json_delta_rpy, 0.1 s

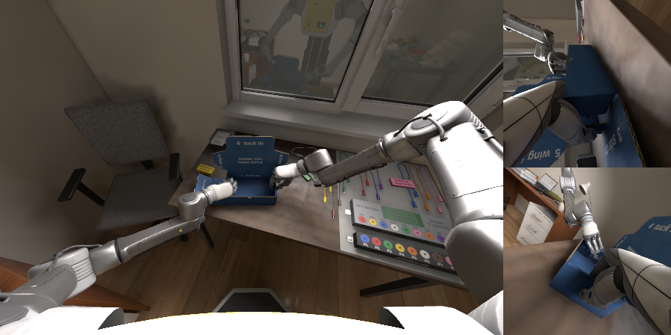R 586 -108 48, 0 28 -96, 1 96 28, 0, tips 17 42 133, 17 62 135, 7 47 70, -11 44 64. L 609 109 39, 83 0 -56, -10 98 -15, 13, tips 15 -30 135, 16 -71 136, 6 -48 85, -11 -44 71. Base. Head 0 49. Camera 133 0 707, 66 0 -75, 0 -100 0

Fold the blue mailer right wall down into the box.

{"right": {"grip": 0.01, "ring": {"ring_x": 0.0, "ring_y": 0.3, "ring_z": -1.9}}, "left": {"position": {"x": -2.6, "y": 0.3, "z": 12.6}, "rotation": {"roll": 1.5, "pitch": 2.0, "yaw": 0.0}, "middle": {"middle_x": 0.3, "middle_y": 0.5, "middle_z": -1.4}}}
